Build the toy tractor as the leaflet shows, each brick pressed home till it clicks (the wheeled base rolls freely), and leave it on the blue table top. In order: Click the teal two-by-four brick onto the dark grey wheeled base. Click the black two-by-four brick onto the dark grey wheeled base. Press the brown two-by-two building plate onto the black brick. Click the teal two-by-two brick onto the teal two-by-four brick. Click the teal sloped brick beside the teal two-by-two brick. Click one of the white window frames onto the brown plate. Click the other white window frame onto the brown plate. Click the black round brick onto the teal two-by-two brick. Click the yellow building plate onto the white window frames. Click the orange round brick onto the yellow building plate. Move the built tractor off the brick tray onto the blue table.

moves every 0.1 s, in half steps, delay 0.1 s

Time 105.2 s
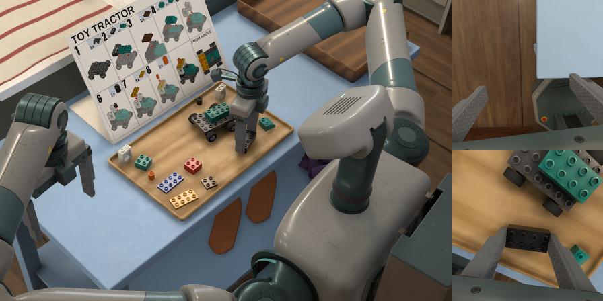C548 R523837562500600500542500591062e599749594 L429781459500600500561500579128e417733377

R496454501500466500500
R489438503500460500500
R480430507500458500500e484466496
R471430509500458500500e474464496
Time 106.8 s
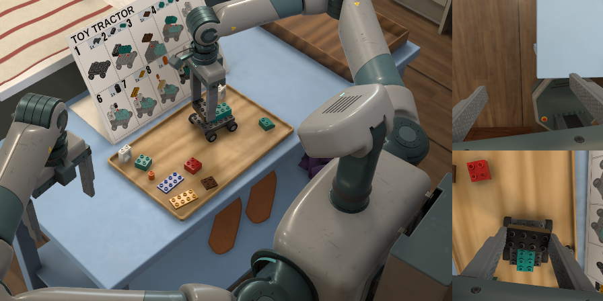C548 R495822573500600500444500583062e577742592 L429781459500600500561500579128e417733377

R502502499500494500500
R502498499
hold
hold
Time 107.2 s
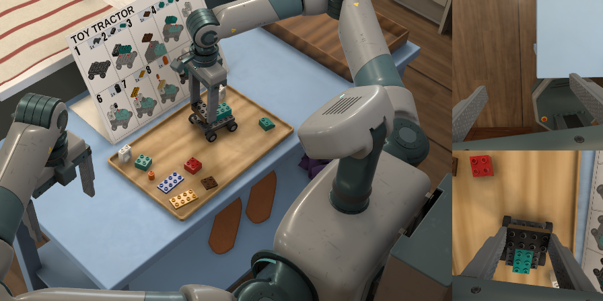C548 R495822573500600500441500581062e577742592 L429781459500600500561500579128e417733377

R501506496
R499512496
R499518496
R500518498
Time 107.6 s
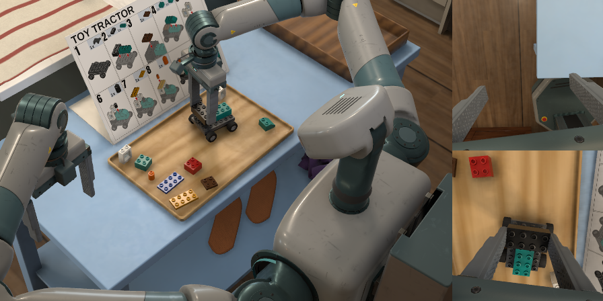C548 R495824572501600500441500581062e577743592 L429781459500600500561500579128e417733377

R502518500
R502516500
R502512499
R502508499
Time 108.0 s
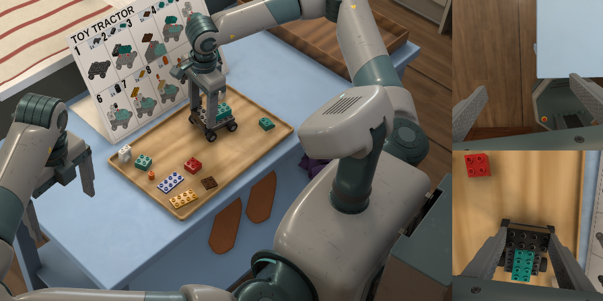C548 R495827573501600500441500581062e576744592 L429781459500600500561500579128e417733377

R502504499
R500504498
R500504498
R500504498
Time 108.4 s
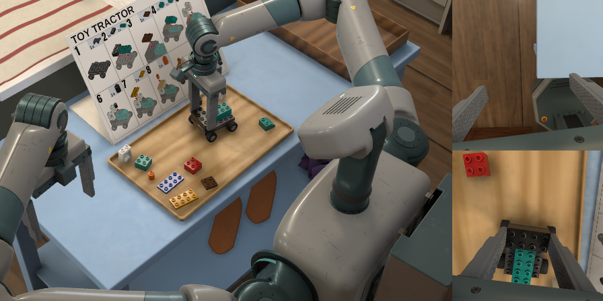C548 R495829572500600500441500581062e576745592 L429781459500600500561500579128e417733377

R502504500
hold
hold
hold
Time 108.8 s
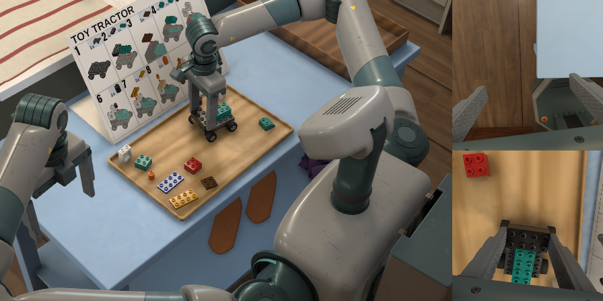C548 R495829572500600500441500581062e576745592 L429781458500600500561500579128e417733377

R502510500
R502518500
R502526500
R504532501
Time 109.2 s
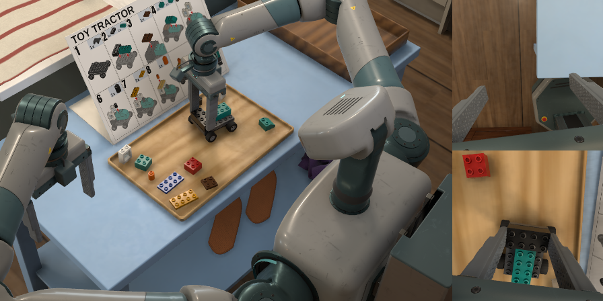C548 R495829572500600500441500581062e576746592 L429781458500600500561500579128e417733377

R504532501
hold
hold
hold
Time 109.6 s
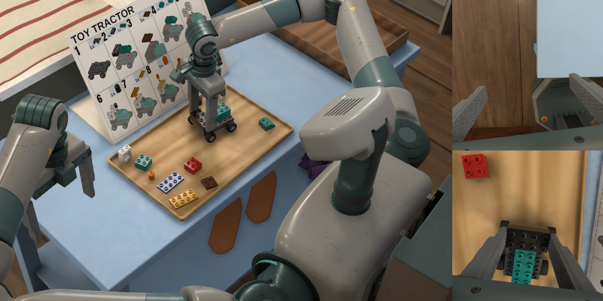C548 R494829572500600500441500581062e576746593 L429781458500600500561500579128e417734377

hold
hold
R506514501
R506500501500500500510
R506498501500500500507
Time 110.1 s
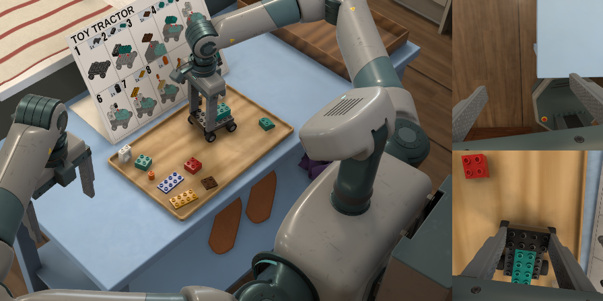C548 R494829572500600500441500581062e576746593 L429781458500600500561500579128e417734377

hold
hold
R502486499
R502452499
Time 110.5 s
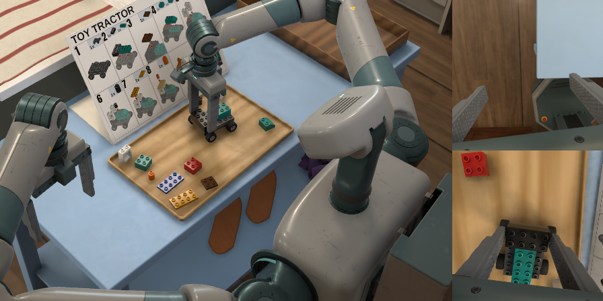C548 R495829572500600500441500581069e576746593 L429781459500600500561500579128e417733377

R502420492500502500500
R505430456500504500500e492460492
R509466416500506500500
R511504387500508498500
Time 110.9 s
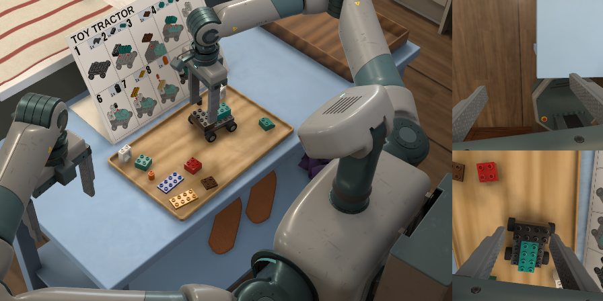C548 R495818568500600500443500582069e577741592 L429781459500600500561500579128e417733377

R509520379500508500468
R511530379498508500500
R513534382498508500500e439502487
R513538390498508500500
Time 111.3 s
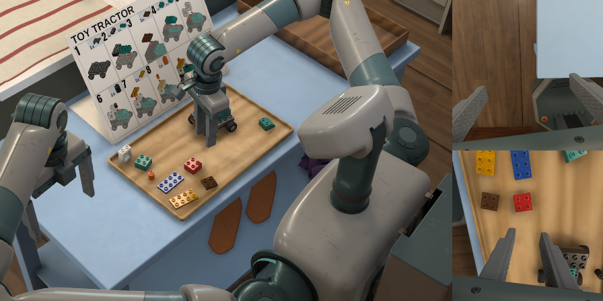C548 R497822546500600501447499585037e570740590 L429781459500600500561500579128e417733377

R510540400498506500500
R508538426498506500500
R505532454
R503520478
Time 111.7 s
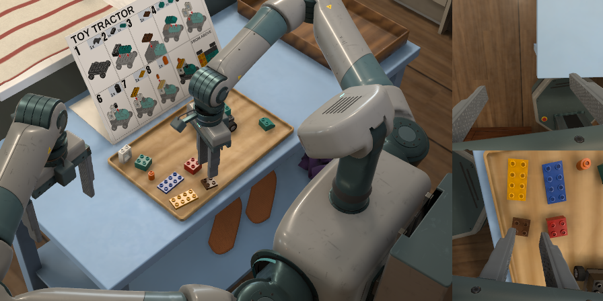C548 R499829530501600501451500587037e559741587 L429781458500600500561500579128e417733377

hold
hold
R502500499
hold
R502498499500498500504
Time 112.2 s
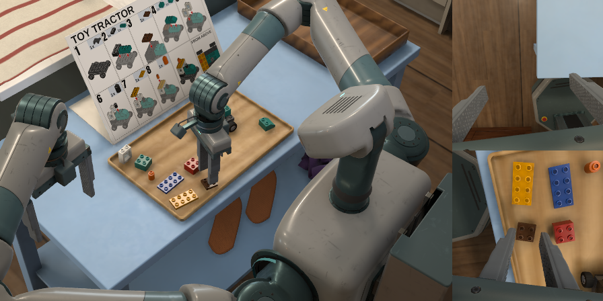C548 R499832528501600500451500587037e556743587 L429781459500600500561500579128e417733377

R502498500500484500500
R502498500500470502500
R502498499500460502500
R502498499500456500500e500496500
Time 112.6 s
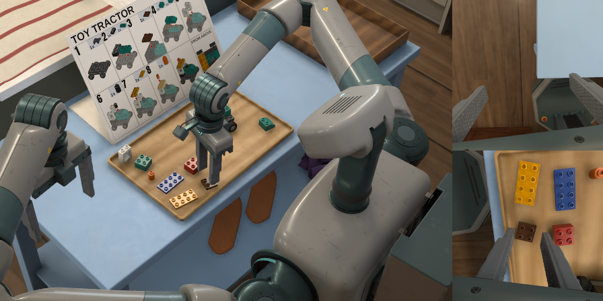C548 R499831528500600500441500581041e557743587 L429781459500600500561500579128e417733377

R502498499500456500500
R502498499500456500500
R502498499500456500500 L502498499
R504498499500456500500
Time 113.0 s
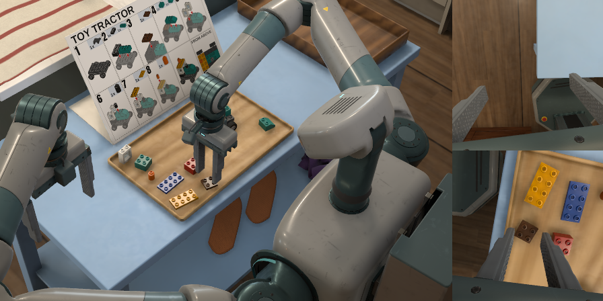C548 R499831528500600500421500561041e557743587 L429781458500600500561500579128e417733377

R502498500500456500500
R502498499500456500500
R502498499500456500500
R502498499500456500500e498498500
